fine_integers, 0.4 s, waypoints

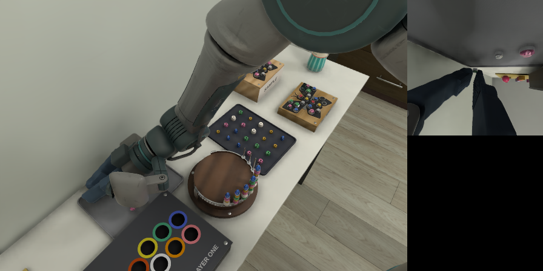R 731 -8 37, 62 61 -50, -62 76 16, 8. Base. Camera 410 145 565, 25 -58 -78, -92 -39 0
73131,-814,3689,-6262,20561,5755,750,0,0,0

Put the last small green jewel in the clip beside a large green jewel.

71221,-3597,6263,-6274,20558,5758,822,-11,-14,0
